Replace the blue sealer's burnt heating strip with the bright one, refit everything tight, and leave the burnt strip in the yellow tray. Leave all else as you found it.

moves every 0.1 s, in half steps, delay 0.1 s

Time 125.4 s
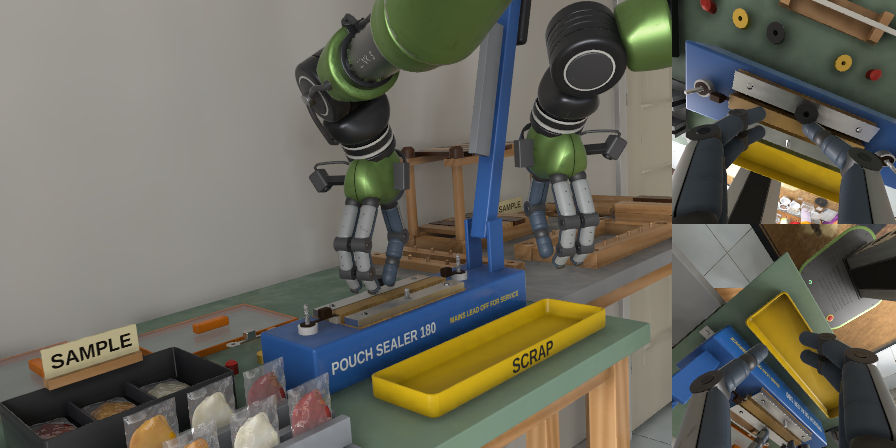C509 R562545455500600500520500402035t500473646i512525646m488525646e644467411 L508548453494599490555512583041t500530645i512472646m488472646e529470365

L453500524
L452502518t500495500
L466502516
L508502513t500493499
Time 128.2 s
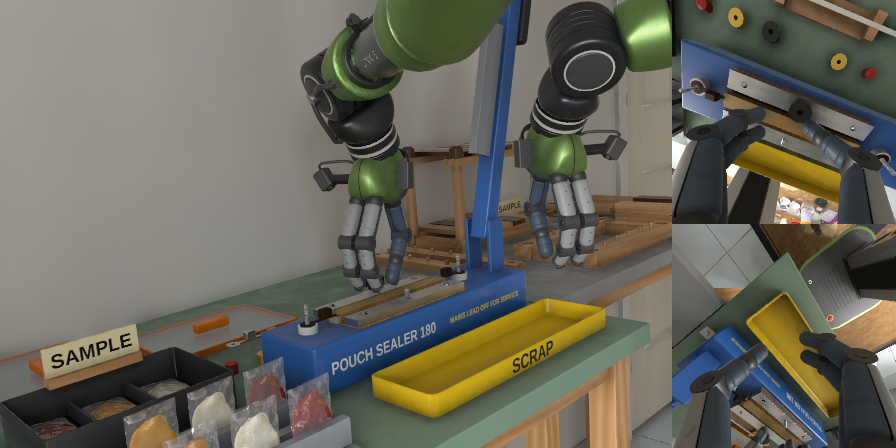C509 R562545455500600500520500402035t500473646i512525646m488525646e644467411 L510547453493599490555512583040t500529645i512472646m488472646e529469365

L473502525
L465502528
L453502524t500498500
L454504516t500495500
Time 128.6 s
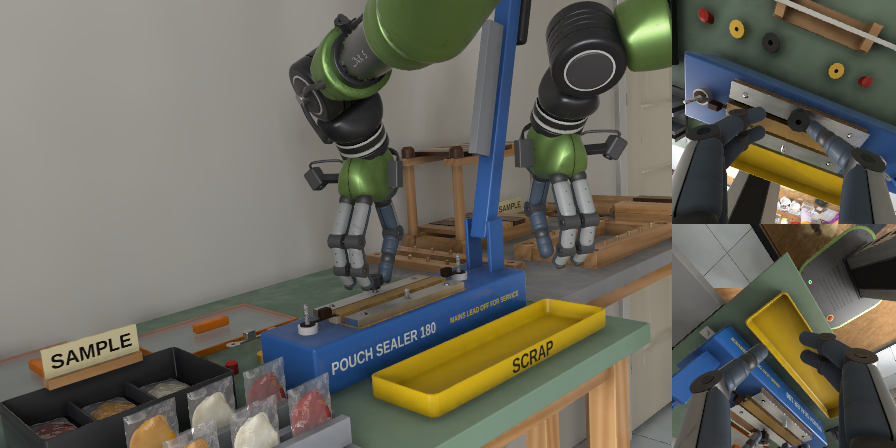C509 R562545455500600500520500402035t500473646i512525646m488525646e644467411 L506547456493599490555512583045t500534646i512472646m488472646e528469368

L467504514500500500500t500493500
L510502513
L547500508t500495499
L562500480t500500499
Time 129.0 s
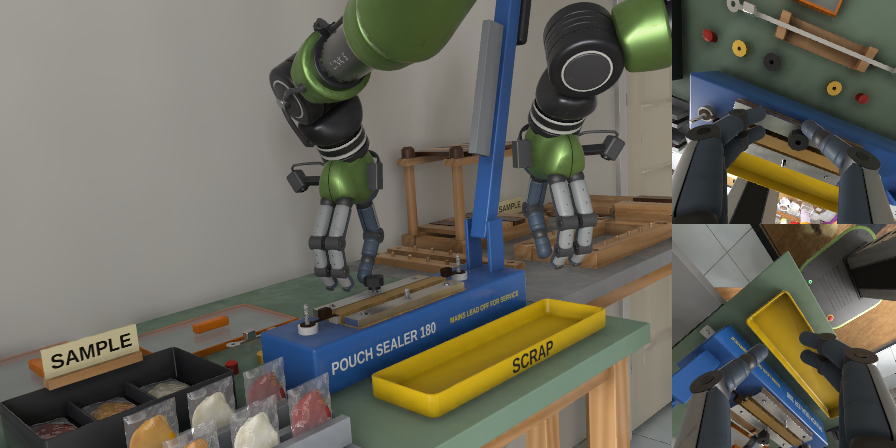C509 R562545455500600500520500402035t500473646i512525646m488525646e644467411 L502548459493599490555512583039t500528646i512472646m488472646e525468372

L552500451t500501500
L524502451t500502500
L496502468
L480502502
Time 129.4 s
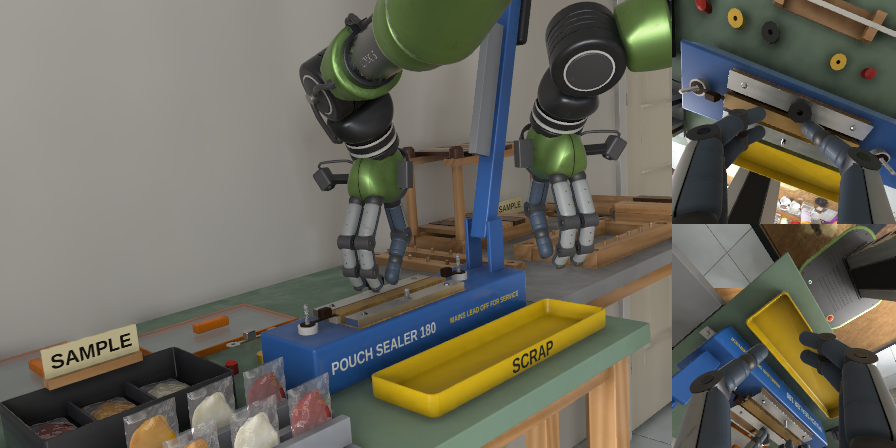C509 R562545455500600500520500402035t500473646i512525646m488525646e644467411 L510547453493599490555512583040t500529645i512472646m488472646e529469365

L473502525
L465502528
L453500526
L448500522
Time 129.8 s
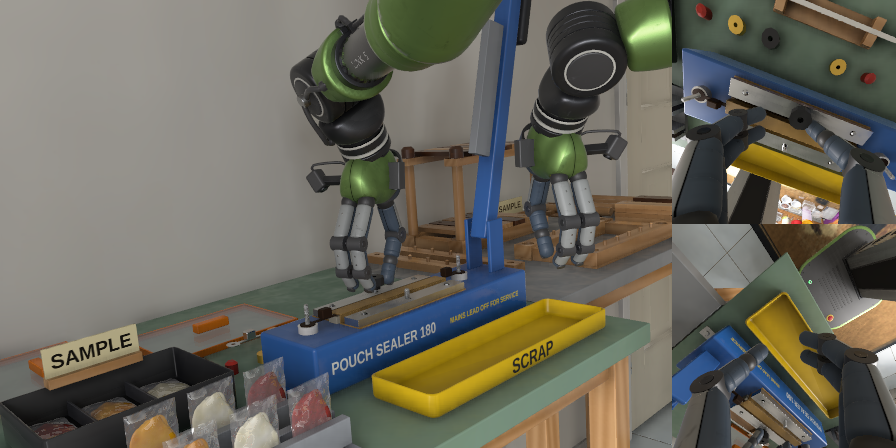C509 R562545455500600500520500402035t500473646i512525646m488525646e644467411 L507547456493599490555512582045t500534646i512472646m488472646e528469368

L458502517t500493499
L475502511t500492499
hold
Lt500499500
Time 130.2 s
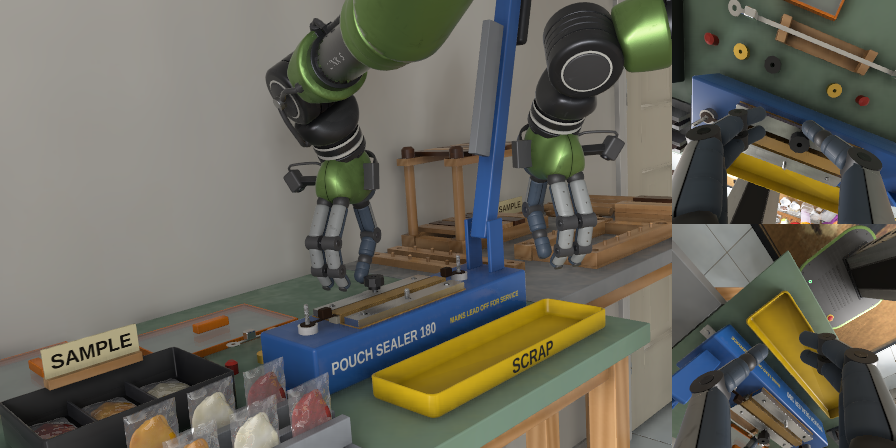C509 R562545455500600500520500402035t500473646i512525646m488525646e644467411 L500548459494599490555512583040t500529645i512472646m488472646e525467372

Lt500502500
hold
L500502500
hold
